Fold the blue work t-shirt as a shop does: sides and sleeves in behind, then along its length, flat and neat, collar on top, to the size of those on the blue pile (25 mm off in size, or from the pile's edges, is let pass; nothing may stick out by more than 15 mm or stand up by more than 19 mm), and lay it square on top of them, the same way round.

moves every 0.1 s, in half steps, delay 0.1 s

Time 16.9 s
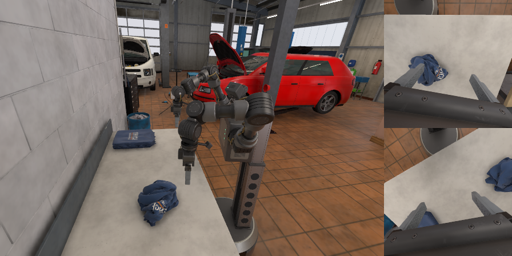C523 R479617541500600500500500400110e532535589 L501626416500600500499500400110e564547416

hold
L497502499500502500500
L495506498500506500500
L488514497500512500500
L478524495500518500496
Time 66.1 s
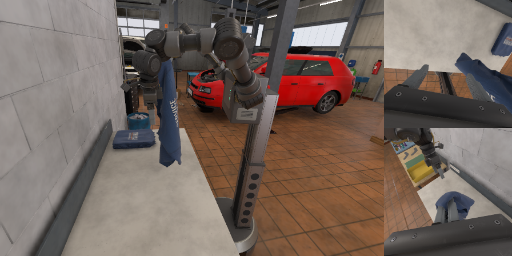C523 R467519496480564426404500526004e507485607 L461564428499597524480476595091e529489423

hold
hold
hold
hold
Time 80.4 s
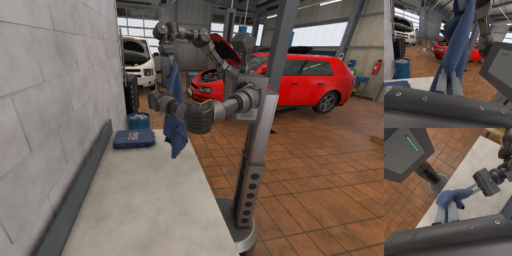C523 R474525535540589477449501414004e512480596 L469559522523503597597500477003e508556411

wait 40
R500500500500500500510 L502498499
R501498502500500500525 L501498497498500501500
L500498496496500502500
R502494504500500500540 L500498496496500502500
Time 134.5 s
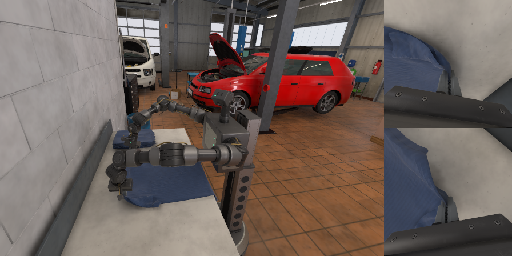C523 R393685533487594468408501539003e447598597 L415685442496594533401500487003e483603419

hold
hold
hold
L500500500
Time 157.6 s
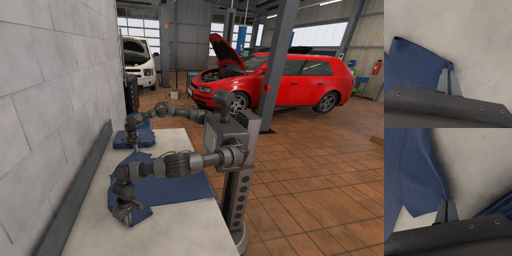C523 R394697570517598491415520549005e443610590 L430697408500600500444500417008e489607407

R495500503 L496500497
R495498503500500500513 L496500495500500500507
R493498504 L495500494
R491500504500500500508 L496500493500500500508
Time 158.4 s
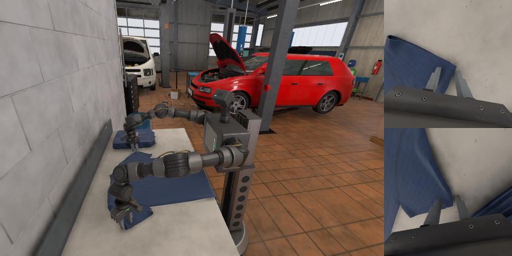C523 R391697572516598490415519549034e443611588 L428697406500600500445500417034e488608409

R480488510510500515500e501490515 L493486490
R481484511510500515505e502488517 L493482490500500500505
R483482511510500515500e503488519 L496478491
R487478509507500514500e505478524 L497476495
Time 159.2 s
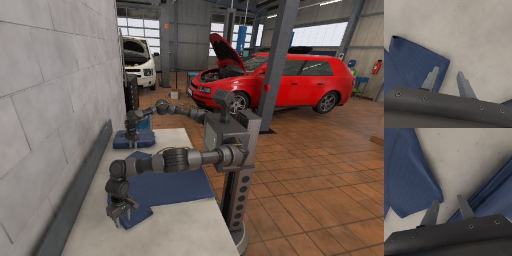C523 R386689575500600500412500547044e445604594 L426689403500600500442500419044e487604411

R524432477500488500500 L512432516500514500500
R529422473499488498505 L515422522500514500505
R535412467499488498500 L519412524499514498500
R542406464500488500500 L520408528499514498500
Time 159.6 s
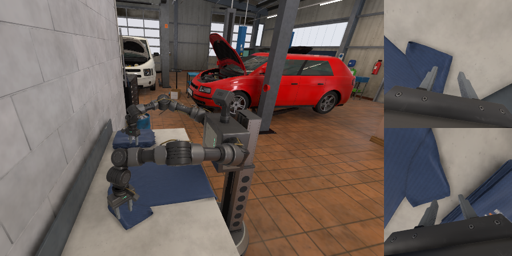C523 R390676570500600499408500539049e447594595 L429675406500600500434500425049e490594411

R543408461500490500500 L520410528500512500500e525434515
R541414465500490500500e532430484 L520416528500510500500
R531436472 L517436521500508500500
R520456481502496499500 L509458513e512464516
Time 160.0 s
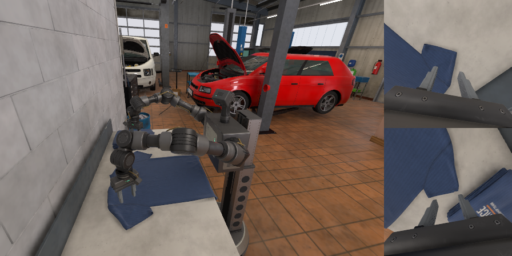C523 R399657563500600499405500532049e453581594 L433657412500600500428500431049e495582414

R509480491 L504480507e508476512
hold
hold
hold
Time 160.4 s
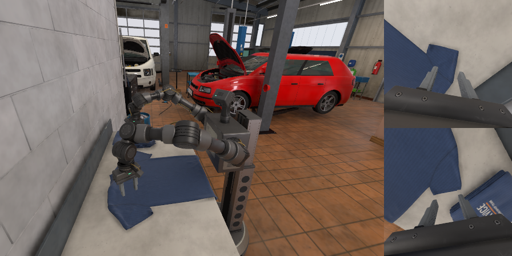C523 R401652560500600500405500531049e456576592 L434652414500600500426500432049e497577416

hold
B504500500
B515500500
B531500500
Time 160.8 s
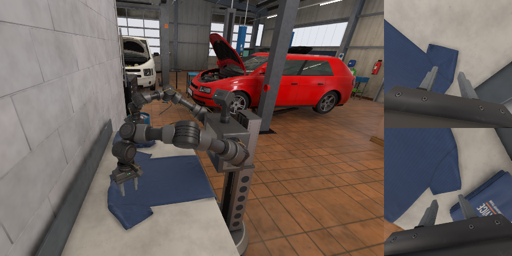C523 R400651560500600500405500531049e453576591 L433651414499600500426499432049e495577415

R492506497499500498500 B542500500
B543500500
B534500500
B518500500
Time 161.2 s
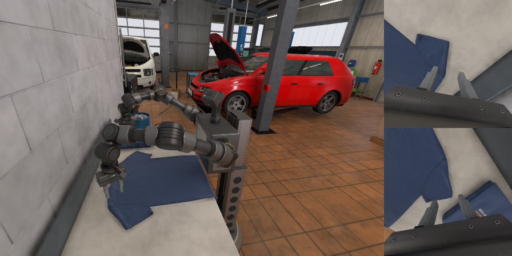C523 R383653556501600500405501531049e441576589 L416653410501600500426500432049e482577412

B505500503
B499500509
B499500519
B499500528
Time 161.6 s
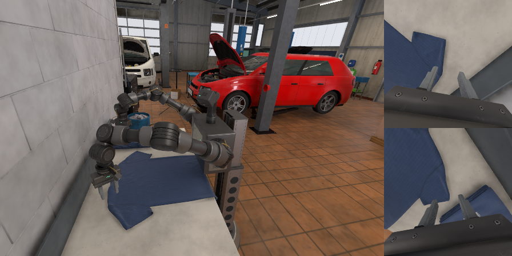C523 R381651554500600500404501529049e436575588 L416651408500600500427500431049e480576410

B500500536
R482516491 L484518490 B501500543
B501500550
B500500557
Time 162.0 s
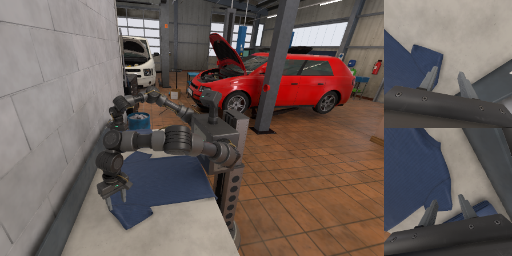C523 R377653530501600500401501516049e428577570 L431653390501600500437500422049e495577402

B499500563
R504496500 B499500569
R496502497500498500500 L499502498 B500500574
B501500578
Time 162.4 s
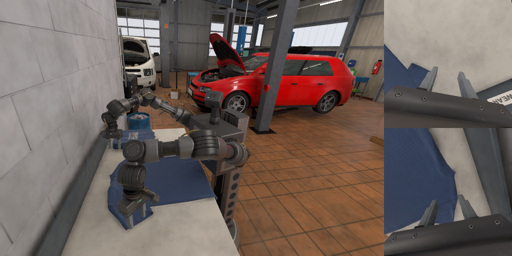C523 R381652497500600500400500496049e421576546 L461652371500600500453500412049e520577394

B500500581
B500500582
B500500585
R500500500 B500500586
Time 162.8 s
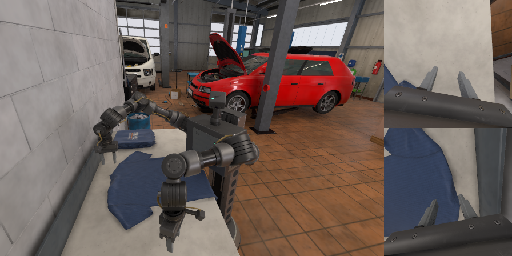C523 R392651457500600500404500472049e420576514 L501652354500600500476500403049e552577391

R499502498 B500500586
B500500585
B500500584
B500500580
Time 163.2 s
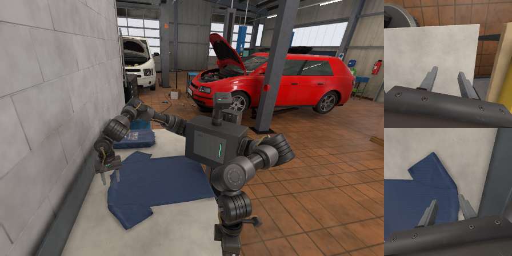C523 R414652420501600500414501449049e426576482 L544652347500600500501500400049e585577395

B500500577
B500500573
R498500501 B500500567
B500500562
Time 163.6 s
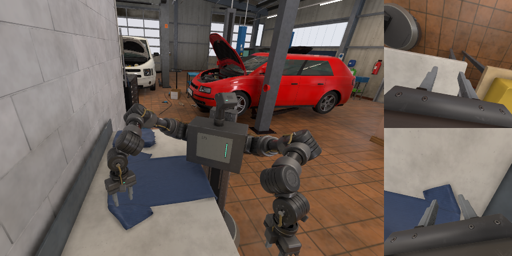C523 R436652396500600500425500434049e435576462 L578652350500600500520500402049e606577403

B500500555
R497500504 L498498501 B500500548
B500500541
L496500500 B500500533
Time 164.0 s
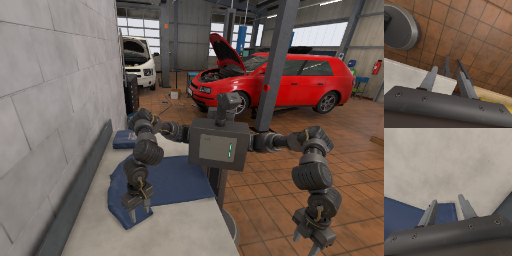C523 R459652379500600500438500422049e449576442 L607652357500600500536500407049e628577417

B500500525
R498500501 B500500517
R496500502500502500500 L497498499 B500500509
B494500502
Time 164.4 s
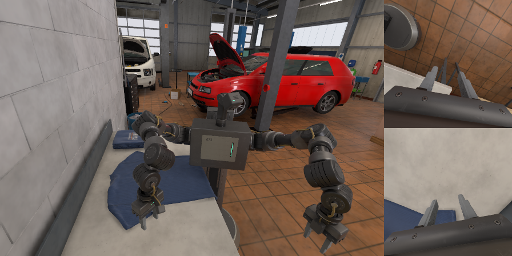C523 R467652375500600500442500419049e453576437 L616652360500600500541500409049e633577421

B482500499
B466500499
B453500500
R503490514 L503492514 B445500500
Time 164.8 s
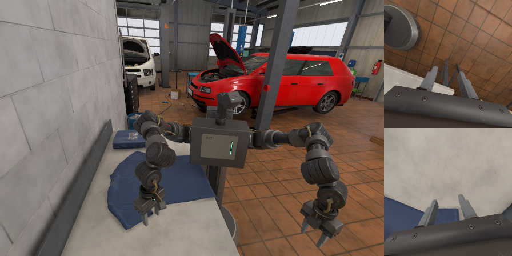C523 R467653385500600501441501419049e454576449 L616653371500600501541501409049e634577433

B443500500
B447500500
B457500500
B472500500
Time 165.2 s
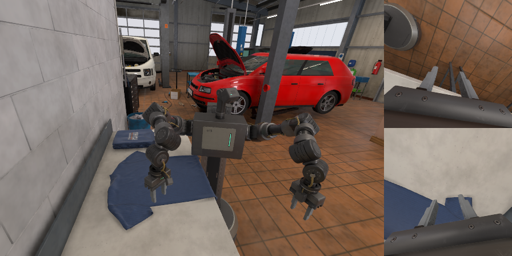C523 R470651410500600500441500419049e456576470 L619651395500600499541499409049e636577455

B488500500
hold
hold
hold
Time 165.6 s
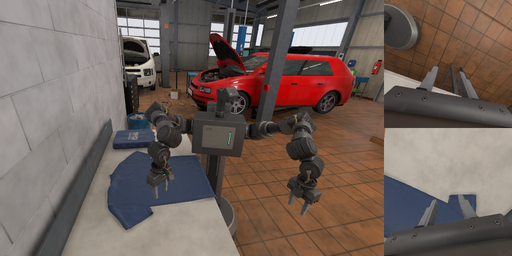C523 R470652412500600500441500419049e456576473 L619652397500600500541500409049e637577458

hold
hold
hold
hold
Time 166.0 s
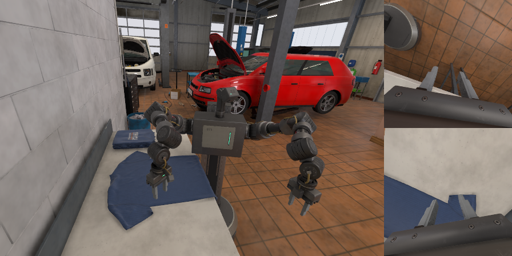C523 R470651412500600500441500419049e457576473 L619652398500600500541500409049e637577458

hold
hold
hold
R501494502 L501494502
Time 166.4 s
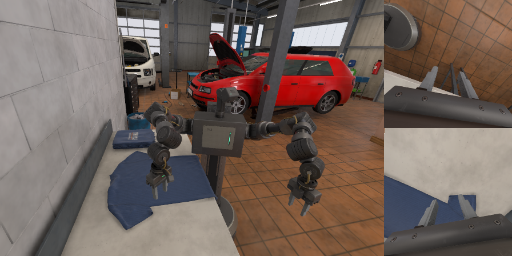C523 R470652412500600500441500419049e456576473 L619652397500600500541500409049e637577458

R500482500e500482500 L500482500e500482500
R500466500e500464500 L500466500e500464500
R500450500e502452499 L500450500e498452501
R499442503e504450500 L499444503e496450502
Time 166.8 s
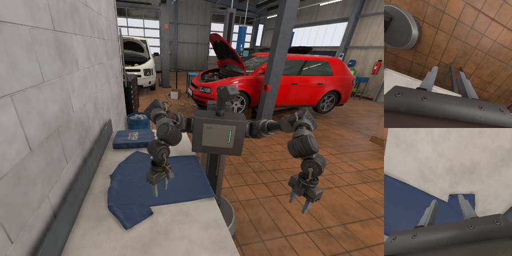C523 R470645412500600500441500419049e457570473 L619646397500600500541500409049e636571458

R500446500e503452501 L498446501e496452502
R500454500e500454500 L500454500e498456501
R500464500e497460499 L500462500e502460499
R500474500e495466498 L500476500e505468497
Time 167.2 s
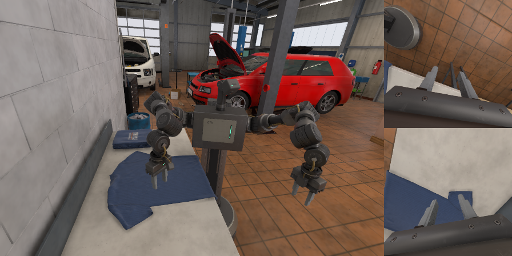C523 R470635412500600500441500419049e457561474 L619636397500600500541500409049e636561458

hold
hold
hold
hold
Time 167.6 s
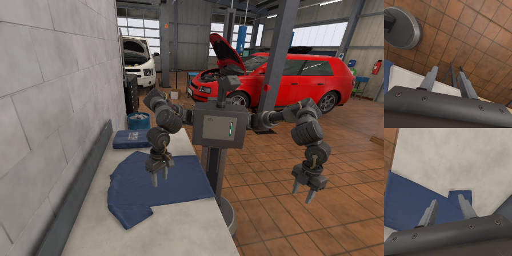C523 R470634412500600500441500419049e456559473 L619635397500600500541500409049e637559458

hold
R498500501500502500500 L496498502500504500500
R496502497500506500500 L494498501500508500500
R491506495500512500500 L486500503500514500500
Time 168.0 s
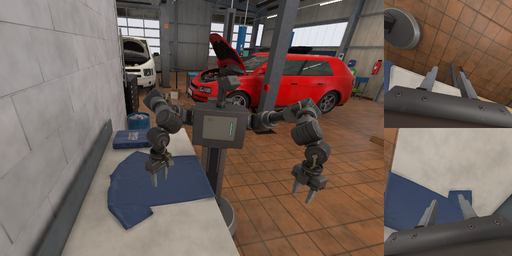C523 R470634412500600500440500420049e457559473 L618634397500600500539500408049e636559458

R487510491500518500500 L479500503500522500500
R482512491500522500500 L472502507500528500500
R482512491500526500500 L470502508500532500500
R480512490500528500500 L469504509500534500500
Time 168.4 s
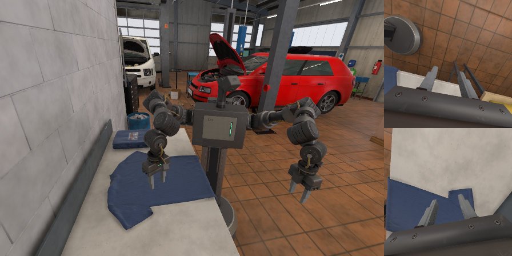C523 R466637410500600500429500430049e456562472 L613635398500600500522500402049e635558458

R481512489500528500500e502506495 L469504509500534500500
R482514491500526500500e501506497 L470504510500534500500
R482512491498526501500 L470506510500534500500
R480514492500526500500 L470506512500534500500
